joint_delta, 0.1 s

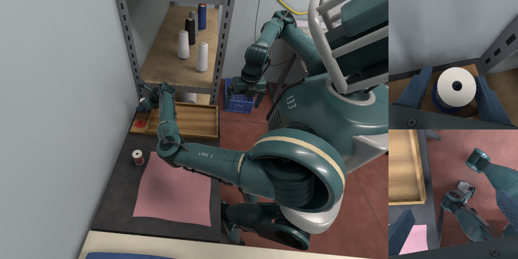R joints 100 32 -87 132 -78 90 -32, 280 -77 175, -1 0 -100, -73 -69 1, 110. L joints 65 10 -72 59 22 -63 -116, 701 85 38, 71 10 -70, 14 -99 0, 56. Torso joints 355. Base. Camera 107 496 686, 36 -53 -77, -79 -61 4

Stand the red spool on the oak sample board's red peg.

R500500500500500500501500 L505517504549504466505500 B500500500
